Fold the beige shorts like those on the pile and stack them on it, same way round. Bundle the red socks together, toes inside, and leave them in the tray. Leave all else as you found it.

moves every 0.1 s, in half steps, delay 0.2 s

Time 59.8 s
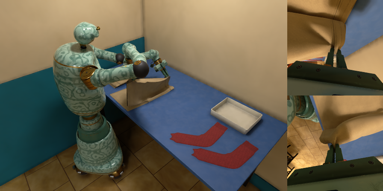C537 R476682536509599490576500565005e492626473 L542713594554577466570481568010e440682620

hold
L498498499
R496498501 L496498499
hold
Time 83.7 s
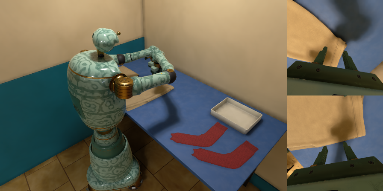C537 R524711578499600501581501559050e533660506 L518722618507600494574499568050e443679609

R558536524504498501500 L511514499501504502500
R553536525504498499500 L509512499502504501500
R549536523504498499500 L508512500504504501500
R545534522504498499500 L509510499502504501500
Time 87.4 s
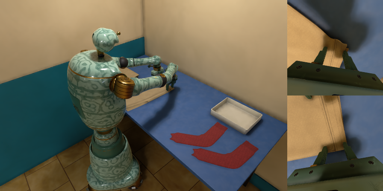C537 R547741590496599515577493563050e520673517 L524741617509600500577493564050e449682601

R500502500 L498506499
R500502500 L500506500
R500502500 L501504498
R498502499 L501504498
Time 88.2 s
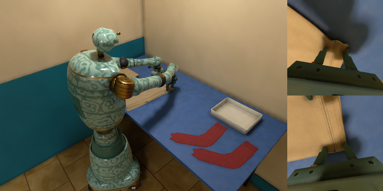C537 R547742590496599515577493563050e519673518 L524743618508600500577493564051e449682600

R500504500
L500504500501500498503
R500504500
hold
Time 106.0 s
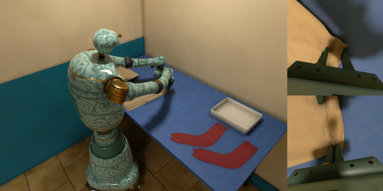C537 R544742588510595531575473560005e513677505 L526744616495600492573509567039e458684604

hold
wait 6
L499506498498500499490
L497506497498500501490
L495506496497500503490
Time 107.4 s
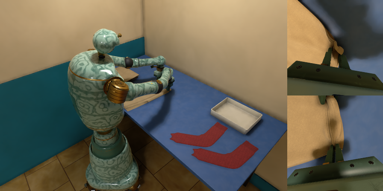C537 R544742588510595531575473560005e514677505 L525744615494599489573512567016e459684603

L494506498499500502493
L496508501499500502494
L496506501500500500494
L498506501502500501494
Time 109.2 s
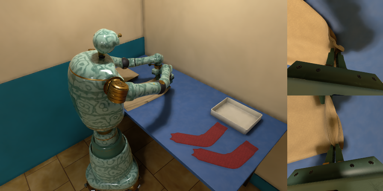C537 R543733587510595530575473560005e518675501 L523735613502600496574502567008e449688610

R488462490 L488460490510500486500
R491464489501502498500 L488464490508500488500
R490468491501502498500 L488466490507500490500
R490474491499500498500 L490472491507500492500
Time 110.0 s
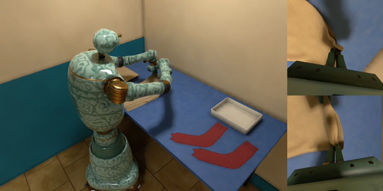C537 R538719583514594530575470559005e525671494 L518720609520598509572480566008e439688617

L500498500
hold
hold
hold
L499498502
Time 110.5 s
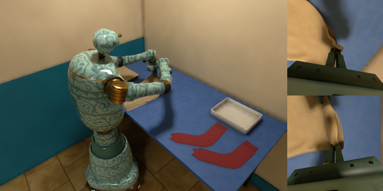C537 R538719583514594530575470559005e525671494 L518720608520598508572480566008e439688618

hold
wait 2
R497486497501500498500 L495486496502500499500
R492474493 L492474491503500497500
R490466491501500496500 L491466489503500497500
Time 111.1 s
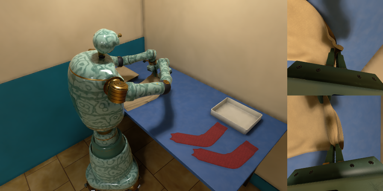C537 R538718583514594530575470559005e525671494 L518720609520598508572480566008e439688618

R488466490501500496500 L491462489503500497500
R488462490501500496500 L489458488503500497500
R488458490501500496500 L487456488506500495500
R486454490501500496500 L487452488506500495500
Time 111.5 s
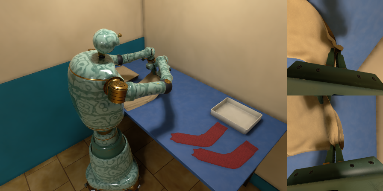C537 R536711581517593531574467559005e527667492 L516712606523597511571476566008e438684621

R485450489501502496500e513468491 L488450486506500495500e502474513
R485448489503502497500e513466491 L485446487504500495500e502470513
R485446489504500495500 L486442485504500495500e502462515
R485444489502500494500 L486438485506500495500e504454516
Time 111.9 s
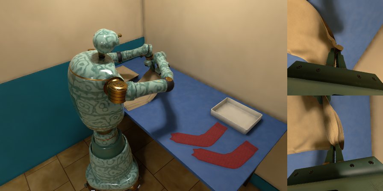C537 R533701579520592533573464557005e530661490 L513702604526595515570471565008e438679624

R485442487502500494500 L486436485506500495500
R485438487502500494500 L485436487506500495500
R487436488502500494500 L486434485506500494500
R485436489501500496500 L486432485506500494500
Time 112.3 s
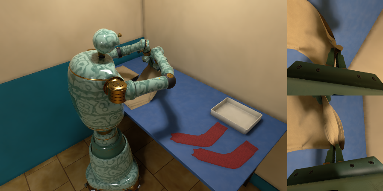C537 R530690577523591534572460557005e531656489 L510691601529594518569467564008e439671626

R485434489503500497500 L486430485506500495500
R487434488503500497500 L485428487504500495500
R487434488501502496500 L485428487504500495500
R486434490501502496500 L485430487504500495500
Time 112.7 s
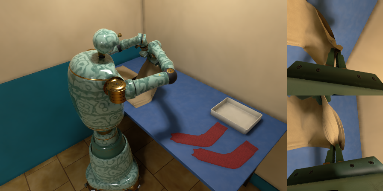C537 R527675574526589536571457556005e532645487 L507675598533592522568461562008e439655629

R486432490503500497500 L487430488504500495500
R487434488503500497500 L487430488504500495500
R489436488501500496500 L487430488506500495500e490428497
R488436490501500496500 L489432488504500495500e487430496
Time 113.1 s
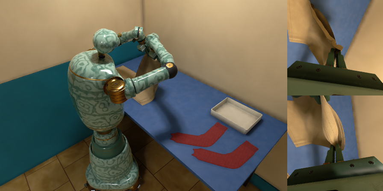C537 R524662572529588537570454555005e531635486 L504661596536590524566457561008e439642630

R488438492503500497500 L488434490504500495500e487436494
R488440492503500497500 L488436490504500495500e484438491
R490444491501500496500 L489438488504500495500e487442488
R492442493501500496500 L490438491e487448488
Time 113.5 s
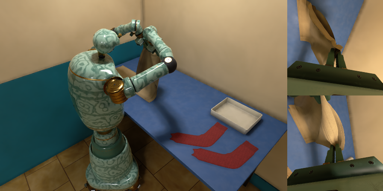C537 R522650570531587538569452554005e530628486 L502649594539588527565453560008e437631629

R492448493503500497500 L490444493503502497500
R494450494503502497500 L492446493504500495500
R494454492 L492452493504500495500e486458485
R494456494501500496500 L494454494503500497500e486460485
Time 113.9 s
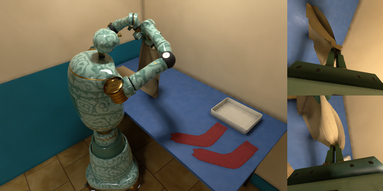C537 R520639569533586540568450553005e527620485 L500637592541587528564451559008e434620626

R493460496 L493456496503500497500
R495464496503500497500 L493460496503500497500
R497468497 L493466496503500497500
R497480497 L497480497
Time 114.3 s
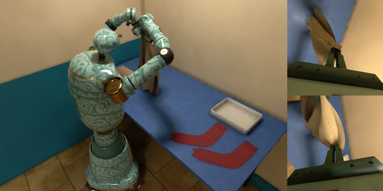C537 R519630568535585540567448552005e524613484 L499627591543585530563448558008e431611623

hold
L500498500
hold
hold
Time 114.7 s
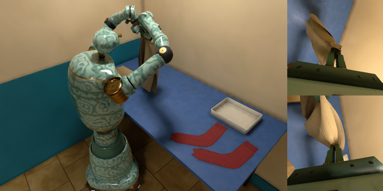C537 R519627568535584541567447552005e524612484 L499625591544585531562447558008e430610622

R499498498
hold
hold
hold
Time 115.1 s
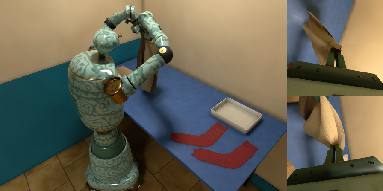C537 R519627567535584541567447552005e524612484 L499625591544585531562447558008e430610622

hold
hold
hold
hold
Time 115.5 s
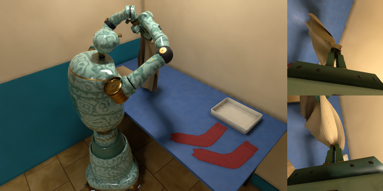C537 R519627567535584541567447552005e524612484 L499625591544585531562447558008e430610622

hold
hold
hold
hold
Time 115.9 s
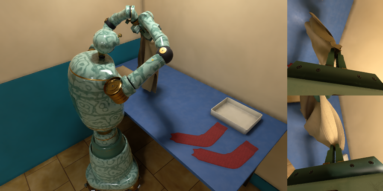C537 R519627567535584541567447552005e524612484 L499625591544585531562447558008e430610622

hold
hold
hold
hold
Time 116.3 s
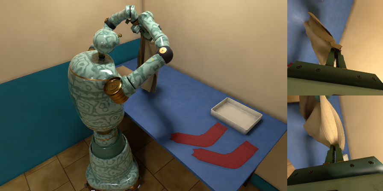C537 R519627567535584541567447552005e524612484 L499625591544585531562447558008e430610622

hold
hold
hold
hold
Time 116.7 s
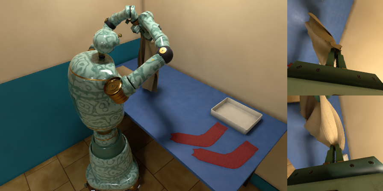C537 R519627567535584541567447552005e524612484 L499625591544585531562447558008e430610622

hold
hold
hold
hold
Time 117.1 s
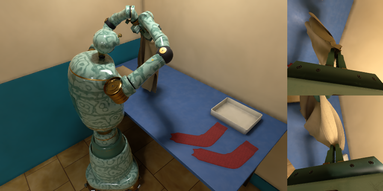C537 R519627567535584541567447552005e524612484 L499625591544585531562447558008e430610622

hold
hold
hold
hold
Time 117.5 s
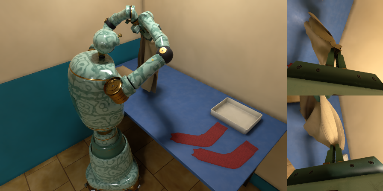C537 R519627567535584541567447552005e524612484 L499625591544585531562447558008e430610622

hold
hold
hold
hold
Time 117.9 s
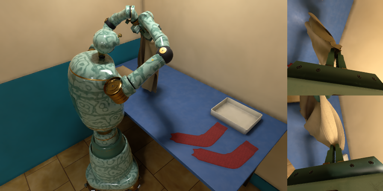C537 R519627567535584541567447552005e524612484 L499625591544585531562447558008e430610622

R499496498501504498500 L500496500501504498500
R497492497501508498500 L501496502501508498500
R495490496501512498500 L503494505501512498500e494506506
R493490496501514498500 L505494506501514496500
R494488494501516496500 L506492506503516497500
R494486494501516496500 L508494507503518497500
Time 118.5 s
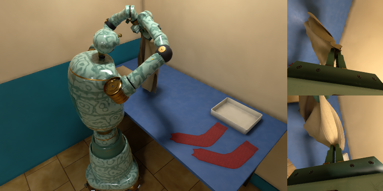C537 R519626567538584539569446549005e522609484 L499624592546584529565447554008e430611623

R493486496499518496500 L508492507501518496500
R491486495499520496500 L508492507501520496500
R489486495501520496500 L508492507501520496500
R491484495501520496500 L511494505501522496500
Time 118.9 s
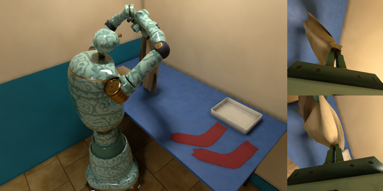C537 R517624566545583534573444539005e517603485 L501623593551583523570444544008e431616626

R491484495501520496500 L513494506504522495500
R490484497501522496500 L511492505504522495500
R489484496501520496500 L511492505501520496500
R489486496501520496500 L509492505501520496500
